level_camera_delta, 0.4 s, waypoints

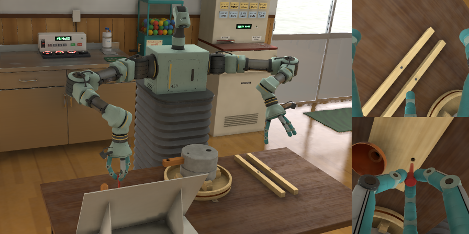R -168 845 1517, 2 100 -9, -39 9 92, 13, tips 0 -14 147, 13 7 147, -13 7 147. L 542 757 1822, 36 82 -45, 7 -50 -86, 142, tips 0 82 146, 71 -41 147, -71 -41 147. Base. Camera 958, 2 36 93, 100 -7 0

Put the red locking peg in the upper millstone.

R613401567501500500487t500509496i489494494m512493493 L500500500500500500499t500499500m500501500 B500500500
